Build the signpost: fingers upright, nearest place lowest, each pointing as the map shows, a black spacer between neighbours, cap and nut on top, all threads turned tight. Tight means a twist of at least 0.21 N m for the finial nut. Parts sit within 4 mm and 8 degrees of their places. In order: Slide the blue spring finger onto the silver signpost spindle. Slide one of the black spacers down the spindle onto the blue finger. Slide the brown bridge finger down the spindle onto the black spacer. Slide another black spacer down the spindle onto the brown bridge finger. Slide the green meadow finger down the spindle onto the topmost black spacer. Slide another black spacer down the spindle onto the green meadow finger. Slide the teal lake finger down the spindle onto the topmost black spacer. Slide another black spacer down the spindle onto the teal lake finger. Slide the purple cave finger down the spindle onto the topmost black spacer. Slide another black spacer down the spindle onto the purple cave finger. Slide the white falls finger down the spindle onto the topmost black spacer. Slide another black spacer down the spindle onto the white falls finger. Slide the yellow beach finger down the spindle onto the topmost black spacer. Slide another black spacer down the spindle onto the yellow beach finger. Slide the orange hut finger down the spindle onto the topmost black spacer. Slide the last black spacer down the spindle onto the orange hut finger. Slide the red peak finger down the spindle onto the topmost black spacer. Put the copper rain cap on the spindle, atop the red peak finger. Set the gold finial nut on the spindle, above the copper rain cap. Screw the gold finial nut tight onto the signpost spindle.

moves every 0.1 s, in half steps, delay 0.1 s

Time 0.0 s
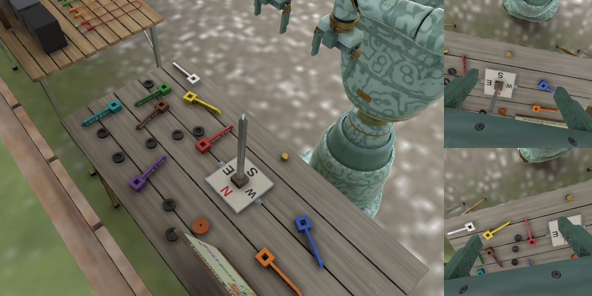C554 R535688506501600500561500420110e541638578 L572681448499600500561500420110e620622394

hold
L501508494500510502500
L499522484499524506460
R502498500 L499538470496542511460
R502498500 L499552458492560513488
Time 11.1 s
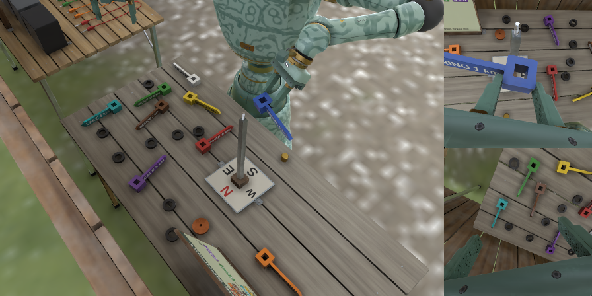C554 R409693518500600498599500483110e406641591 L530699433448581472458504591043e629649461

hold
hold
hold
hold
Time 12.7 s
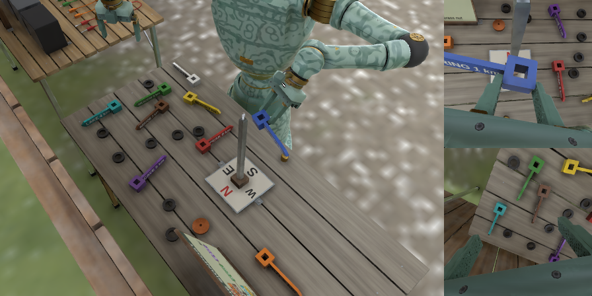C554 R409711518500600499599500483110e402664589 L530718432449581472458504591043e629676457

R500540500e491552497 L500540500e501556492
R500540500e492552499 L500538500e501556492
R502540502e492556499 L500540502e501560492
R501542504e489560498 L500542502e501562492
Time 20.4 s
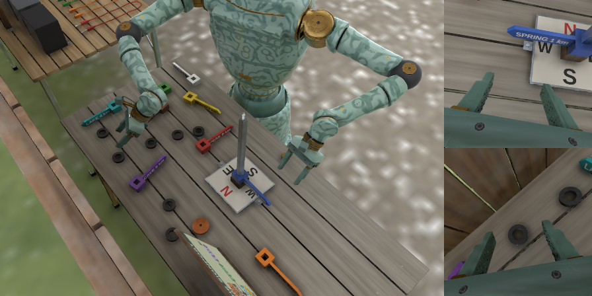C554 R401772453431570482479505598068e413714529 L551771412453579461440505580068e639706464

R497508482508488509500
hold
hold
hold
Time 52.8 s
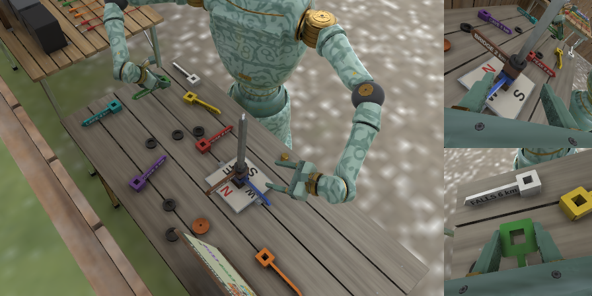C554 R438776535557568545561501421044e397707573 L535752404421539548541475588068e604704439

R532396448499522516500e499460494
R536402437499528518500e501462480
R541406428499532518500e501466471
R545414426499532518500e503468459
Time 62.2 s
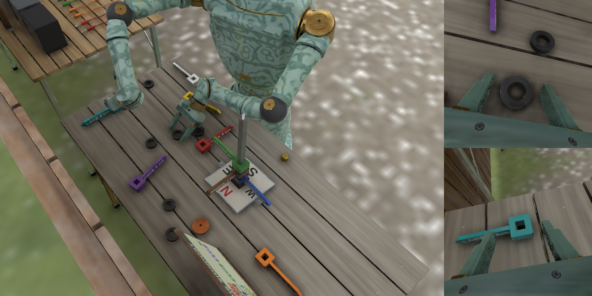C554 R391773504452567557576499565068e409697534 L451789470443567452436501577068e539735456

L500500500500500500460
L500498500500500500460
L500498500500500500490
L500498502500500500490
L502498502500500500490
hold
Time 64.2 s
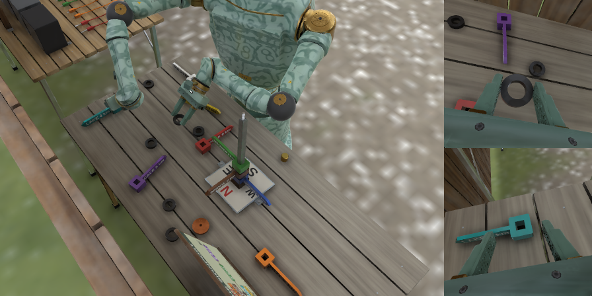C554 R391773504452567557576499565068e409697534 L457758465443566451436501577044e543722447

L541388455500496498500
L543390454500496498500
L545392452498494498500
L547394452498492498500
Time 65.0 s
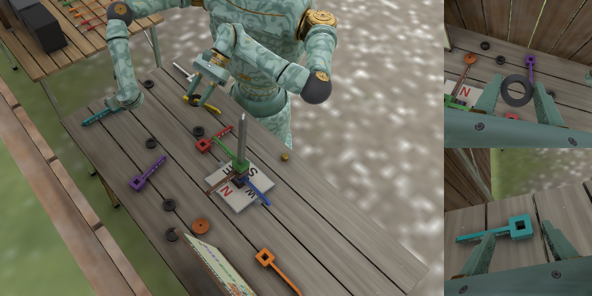C554 R391773504452567557576499565068e409697534 L476711445449566445428502570044e562692437

L561404441501468506500
L567412440501464504500
L577422437500460502500
L585434437500458500500
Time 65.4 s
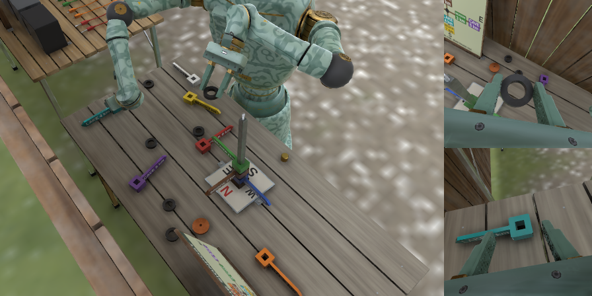C554 R391773504452567557576499565068e409697534 L491690432460565435414498550044e573677438

L587454439501458496500
L582476444503462495500
L560512458501472496500
L537542476499482496500
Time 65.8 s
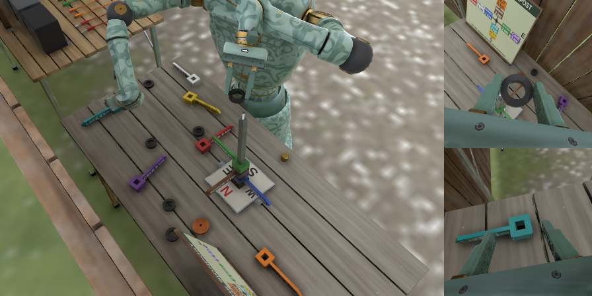C554 R391773504452567557576499565068e409697534 L508683419481566428403498524044e584668442

L516554489500492498500
L504552499
L500546502
L500540502
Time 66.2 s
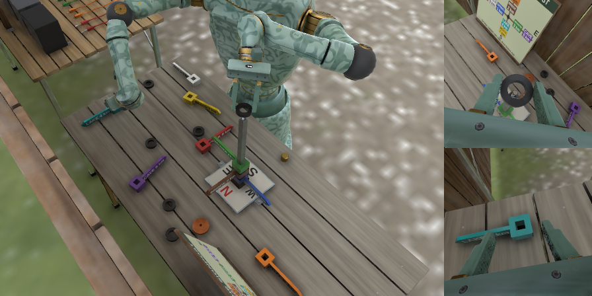C554 R391773504452567557576499565068e409697534 L512694417486566427402500518044e587672441

L500524502
hold
hold
hold
R492518511 L500516502
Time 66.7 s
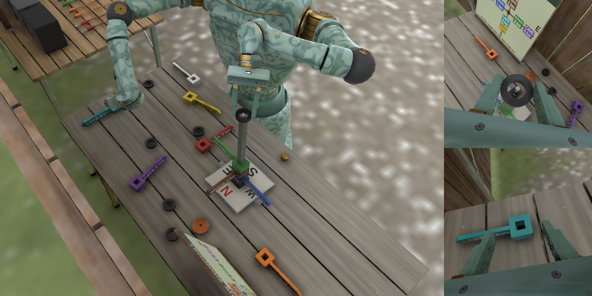C554 R391772504452567557576499565068e409697534 L511698417486567427402500518044e587675440

R483542521 L500540502
R485560519 L500564500e500542488
R491568510500498500500 L500584500e502554486
R497556505 L502602500e500560488
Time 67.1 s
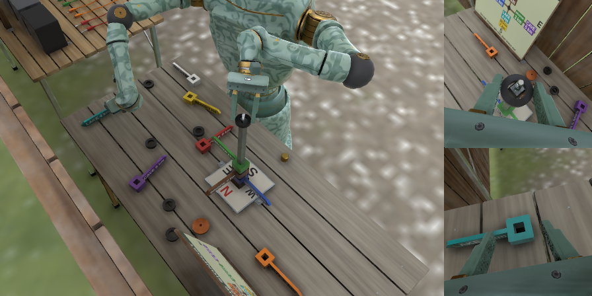C554 R388781508452567557576499565068e408703535 L511706417486566427402500518044e588679438

R500536502 L502612502e500566490
R500518500 L500618502e498574490
R500506500500500498460 L500618502
R500500500500500498460 L500610502
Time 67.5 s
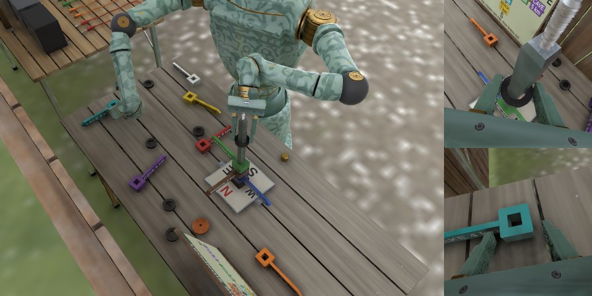C554 R388790508451566557575499566068e409710534 L511731417486566426402500518044e587694436

R500498502500500500460 L503600504
R500498502500500502490 L502576502
R500498500500500500490 L500548502500500500524
R502498502500500500490 L500522502
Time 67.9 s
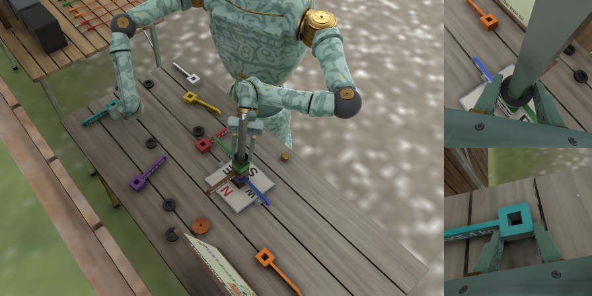C554 R387790508452566557575499566043e409710534 L511752417486566426402500518044e587707436

hold
hold
R500498500
hold
hold
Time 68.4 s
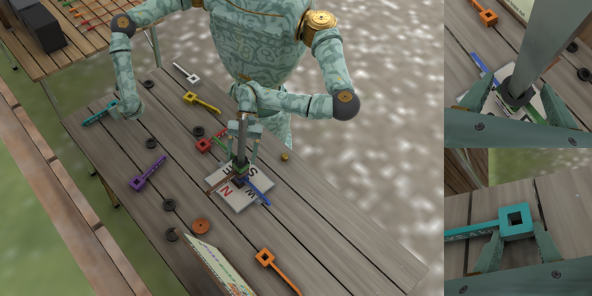C554 R388790508452566557575498566043e409710534 L511755417487566427402500518068e587709436

R500474500 L505484517
R500444500 L508468535
R504412499500498500500 L512458549502502500500
R509390492500494500500 L515460554506506499500
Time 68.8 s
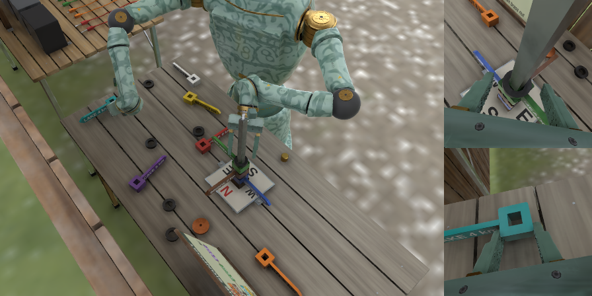C554 R388782508452567557575499566043e408705535 L512751422486567427402500518068e586707436

R519382481500488502500 L526482546515518495500
R529380469500480502500 L536508537525528492500
R543386454498468502500 L546526523533534491500
R553398443496460503500 L551536514534538486500
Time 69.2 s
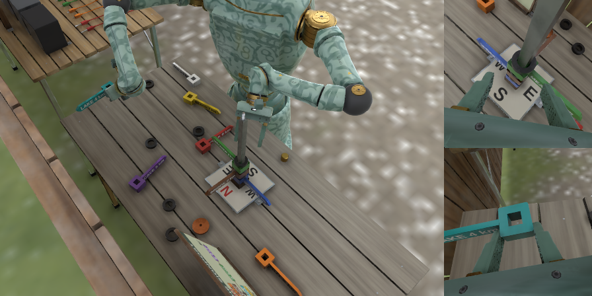C554 R392757502445567549566500575043e408687537 L518749431479577439406500533068e594704437

R562410435496452503500 L560536506532540485500
R568422432496446501500 L569528501530538483500
R574428431494440499500 L585510496525534482500
R578434432493438497500 L598488492520528485500
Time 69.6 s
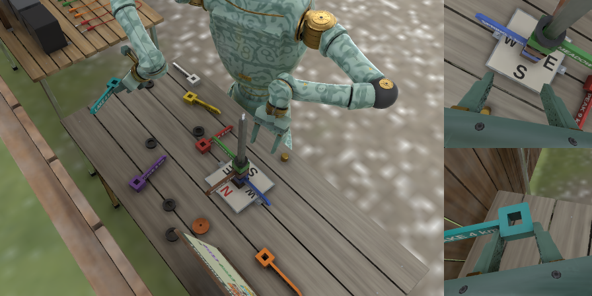C554 R406738487430568522533503594043e414672534 L533756432476591466419500559068e615705444

R582436432493434497500 L603466487511518490500
R586438433495432497500 L604450481501510494500
R587440437497432496500 L599444474494504499500
R587440437497432496500 L593446462488502504500
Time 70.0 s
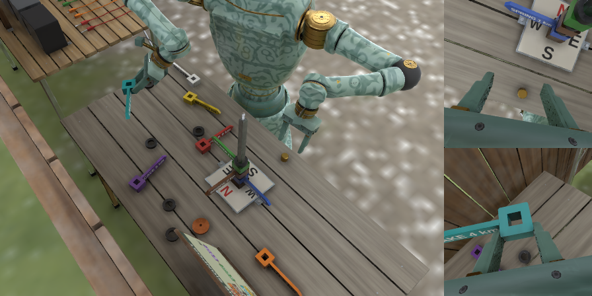C554 R425724472431570483483507598043e419664534 L555748429478594474427501568068e635701459

R591440436499432496500 L582464446479506508500
R593440438500430498500 L567482436473510510500
R592440440500432500500 L545496444477510510500
R592440440500432500500e507494495 L526502459483510507500
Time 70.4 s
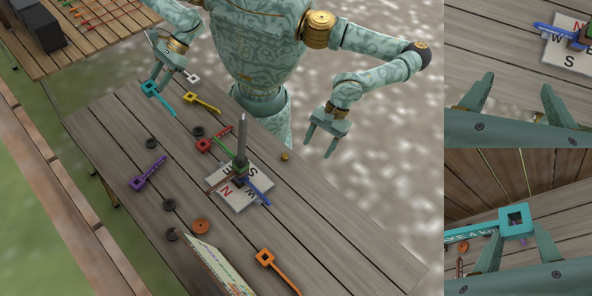C554 R445711458449571451436507577043e421660535 L571742417470587462430507571068e647698476

R592440440498432500500 L511504480488506504500e506506513
R592440442498432502500
R594440442498432502500 L500498500
R594440442498432502500
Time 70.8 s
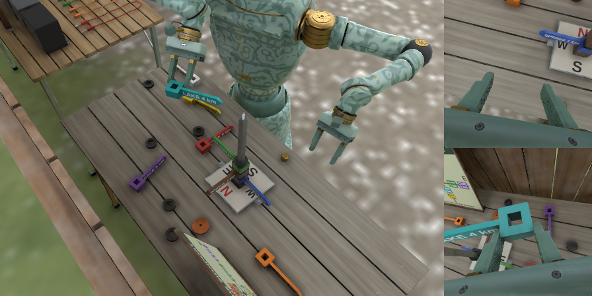C554 R465698446479570432407505535043e423660532 L574743413466584457432510573068e649699480

R592444444496434503500
R591448449496434501500
R589454449496436501500
R587462451496438503500
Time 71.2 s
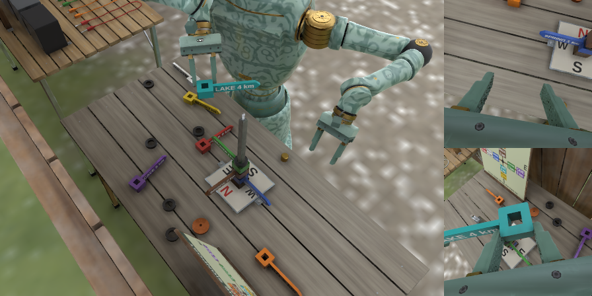C554 R486686434513569429401503486043e429662524 L574742413466584457432510573068e649699480

R586476453494440503500
R578492457494444501500
R557520466496456499500
R539546477498470498500
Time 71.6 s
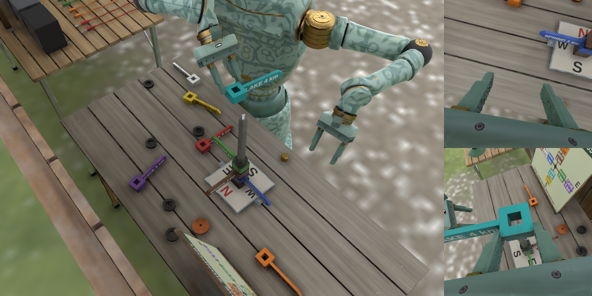C554 R504682424540568438416500445043e439667513 L574742413466584457432510573068e649699480

R518558489498484498500
R506556497
R500550500
R498542500
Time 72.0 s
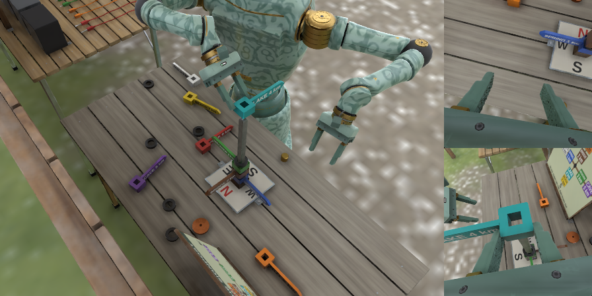C554 R508695422547567442423499437043e440676509 L574742413466584457432510573068e649699480

R498524502
hold
hold
R500498500
R500500500
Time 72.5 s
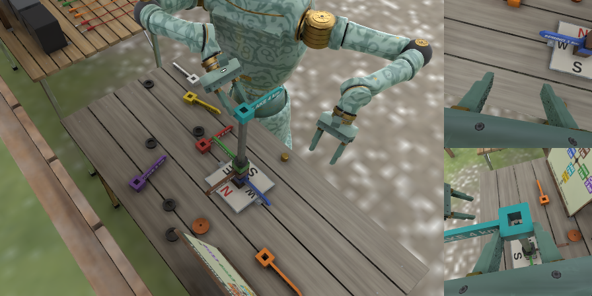C554 R508699422547567442422499437043e439679509 L574742413466584457432510573068e649699480

R500510502
R500522502
R500528500502500500500
R500534500
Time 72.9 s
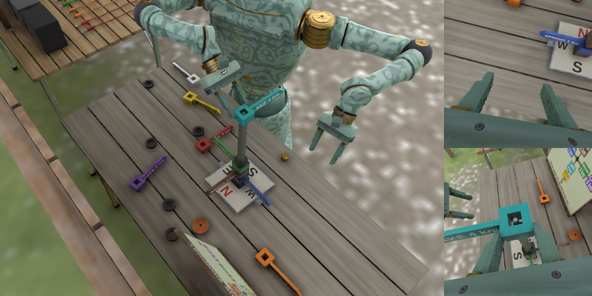C554 R508702422547567442422500437043e438681509 L574742413466584457432510573068e649699480

R500556502
R500578502
R500596502
R500606502
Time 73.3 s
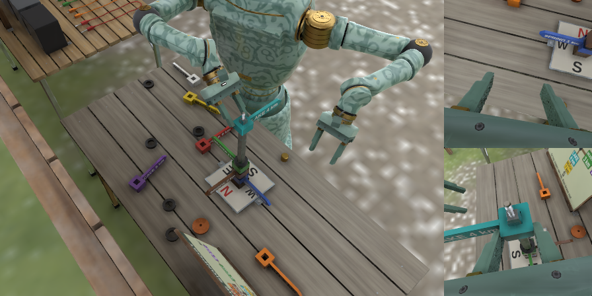C554 R508714422547568443422500437043e437687508 L574742413466584457432510573068e649699480

R500610502
R500608502
R500600502
R500590502
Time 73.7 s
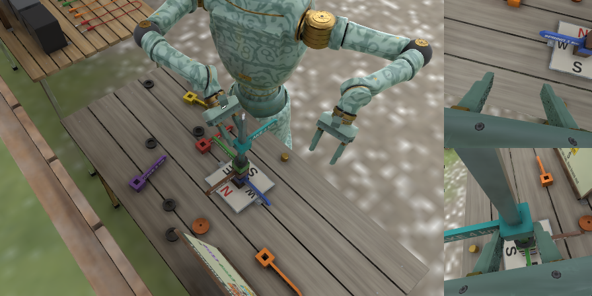C554 R508738422547568443423500437043e435701508 L574742413466584457432510573068e649699480

R500566502
R498540502498500500525
R498516500
R500504500
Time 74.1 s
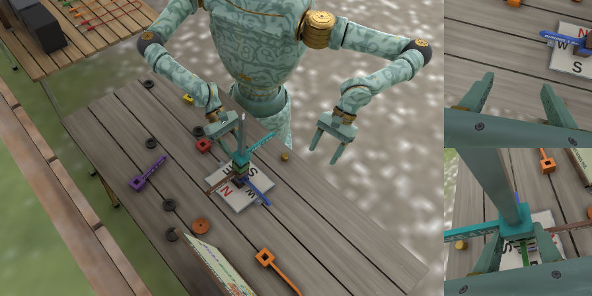C554 R508754423547567443423500437051e435710508 L574742413466584457432510573068e649699480

hold
hold
hold
R488484514
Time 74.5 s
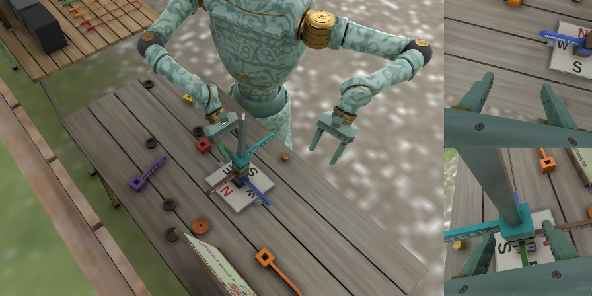C554 R508754422547567443423500437068e435711508 L574742413466584457432510573068e649699480

R478466528
R469452544502504502500
R464448555505508503500 L497498505
R468460562511524506500 L478492516501504496500
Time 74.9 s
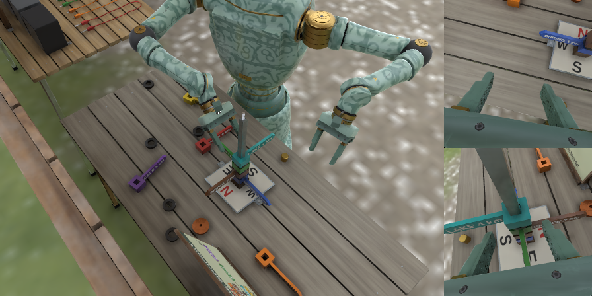C554 R502747429545568442421499438068e429707512 L574742413466584457432510573068e649699480

R472476565520544509500 L454486528501510494500
R471494559528558508500e508438497 L428482544502514489500
R466506554530568507500 L408476558504518487500
R442508544525570504500 L395474562504520487500
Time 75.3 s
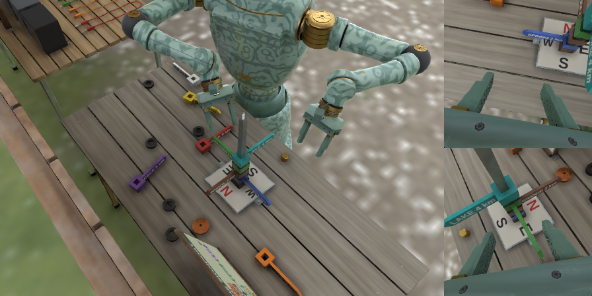C554 R496742442521579442405502469068e425695515 L561739420468586461439513578068e646699473

R416502532516566499500 L394478560504518487500
R391494516508556497500 L392482560504518489500e400484407
R379488502499544496500 L392486558504516489500
R376486488495534497500 L391490552503514491500
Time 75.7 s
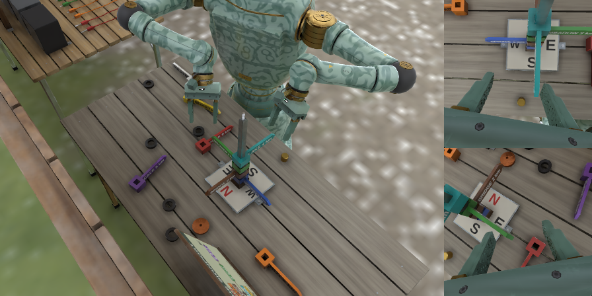C554 R476742448497584446401505514068e422689518 L538735433471590468452516586068e628697452

R377484478494526499500 L388496549503512493500
R379484467492522499500 L388504547505510495500
R384484458494520499500 L385512543505508495500
R393486451496518501500 L385520537
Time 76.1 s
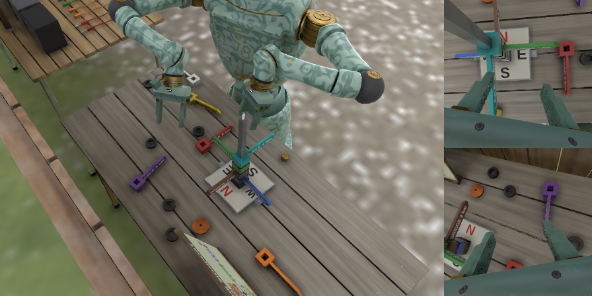C554 R449739442487582444406508533068e413690529 L513735443474593473460515590068e599693438

R401488441496516501500 L382528532
R412492435498512498500 L381536528503498504500
R424494433502510498500 L380542524503496506500
R437494437502510500500 L382548521499492508500
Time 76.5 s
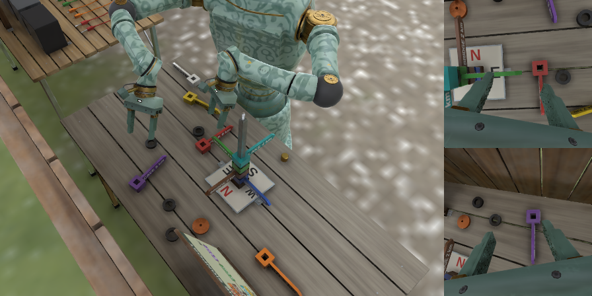C554 R428738429482582445410509543068e413692528 L487742450475593474460514591068e570694436

R448494444502508500500 L384552521498490512500
R463496458500506500500 L384556521495490517500
R479498473500504500500 L386558521493488521500
R492498487 L389560526490486528500
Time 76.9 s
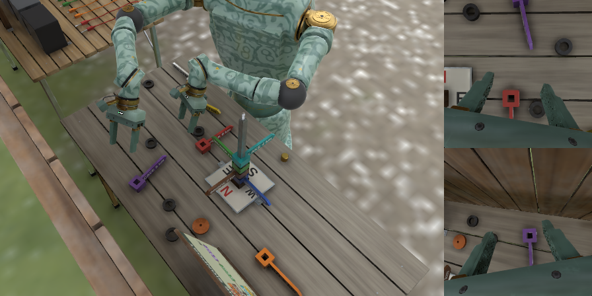C554 R417737419480583448413509548068e420693520 L461754454470590470452512587068e547702442

L393560530487484535500
R502498500 L400556533486484541500
L409554535485486543500
R502498500 L434540529488492536500
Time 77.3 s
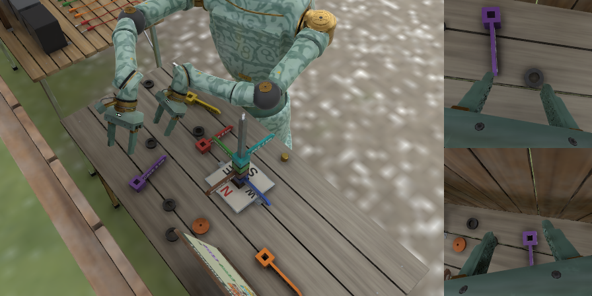C554 R416737418480583448413509548068e422693518 L438767460453578458440506579068e531715453

L459526519492496528500
L481512507494498515500
L494504501
L500500498500500502500
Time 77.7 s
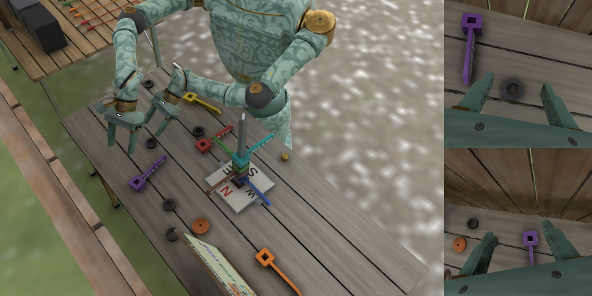C554 R417737417479583448413509548068e422693518 L430771464443567452436501577068e526723461

L502500500
L502504498
L492518491
L481536485
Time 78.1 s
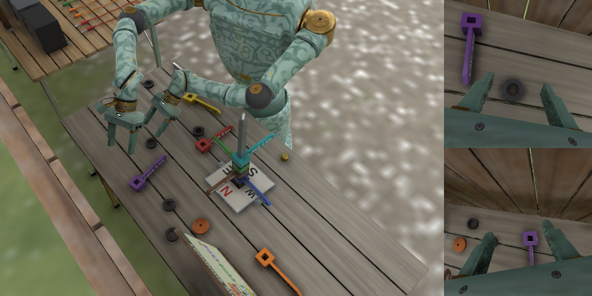C554 R417737417479583448413509548068e422693518 L430772463442566452436500577068e526724460

L482558487
L488568490
L495558495
L500540500
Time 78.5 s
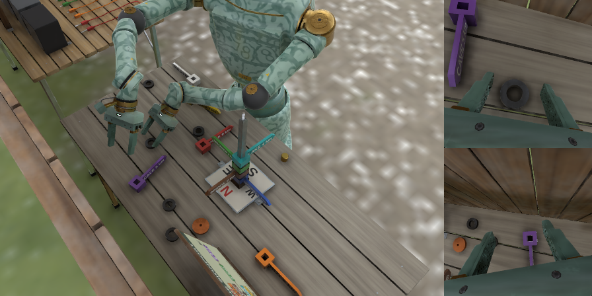C554 R417737417479583448413509548068e422693518 L426785460443567452436500577068e524729465

L502520502
L502506502500500500460
L500500502500500500460
L500498502500500500460
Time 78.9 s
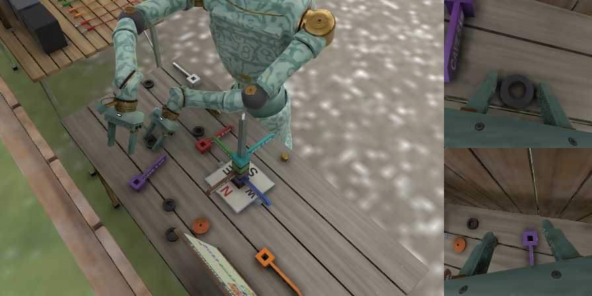C554 R417737417479583448413509548068e422693518 L426789460443567452436500577045e524731467

L500498500500500500490
L500498500500500500490
L500498500500500500490
hold
hold
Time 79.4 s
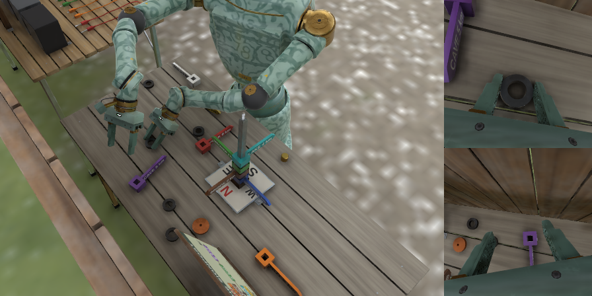C554 R417737417479583448413509548068e422693518 L426789460443567452436500577045e524731467

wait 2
L502474502
L504446499e503470479
L513418492502498500500e510456464
L526400484502496500500e520450452
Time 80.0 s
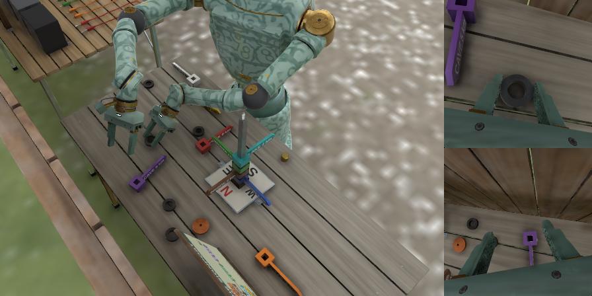C554 R417737417479583448413509548068e422693518 L427784460443567452436500577045e524728465

L542394475504494499500
L553394467504492497500
L561392462504492497500
L565394461504492497500
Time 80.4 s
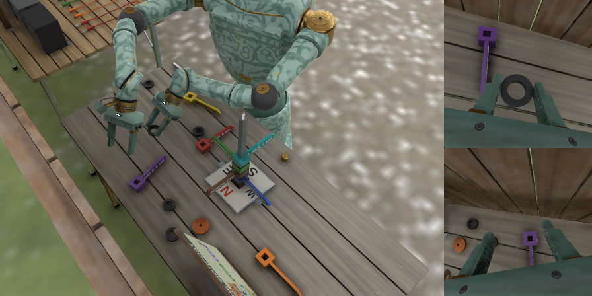C554 R417737417479583448413509548068e422693518 L435761455445568452433499575045e531717453

L566396461504490497500
L567396463504488499500
L567396467504488499500
L570394468502488500500
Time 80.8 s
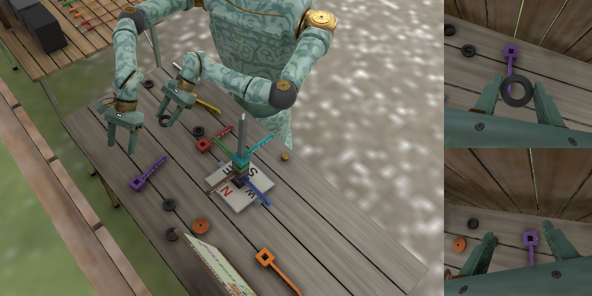C554 R417737417480583448413509548068e422693518 L449738447448569450429497570045e542705444

L572392470500488500500
L573394474500486500500
L576396471498480500500
L582400468496476501500
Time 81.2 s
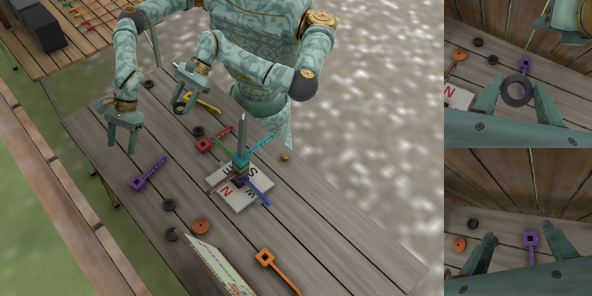C554 R417737417480583448413509548068e422693518 L465715441452569446423496563045e554690439

L587406461496474499500
L592414454498472498500
L597420448498468498500
L600428443498466498500
